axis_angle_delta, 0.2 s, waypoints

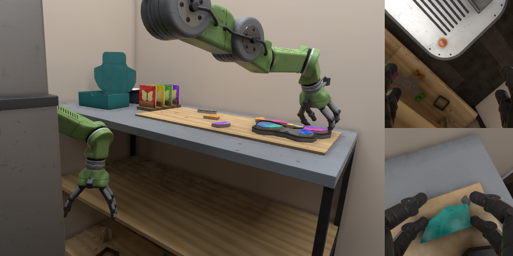R 721 -401 895, 56 -19 -81, -33 -95 0, 53, tips 18 -35 147, 18 34 147, -18 37 147, -18 -37 147. L 175 151 585, -14 0 -99, -70 71 10, 126, tips 18 74 147, 18 -74 147, -18 -74 147, -18 74 147. Base. Camera -280 -544 1058, 80 55 -22, 57 -82 5

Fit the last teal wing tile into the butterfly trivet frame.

right position: 0.0 0.0 0.7; rotation: 0.32 0.10 0.94 0.8; gripper: 5.4; thumb: 0.0 0.0 0.0; index: 0.0 0.0 0.0; middle: 0.0 -0.7 -0.1; ring: 0.0 0.7 -0.1
left position: 0.0 0.1 0.0; thumb: 0.0 0.0 0.0; index: 0.0 0.0 0.0; middle: 0.0 0.0 0.0; ring: 0.0 0.0 0.0
base: 0.0 0.0 0.0
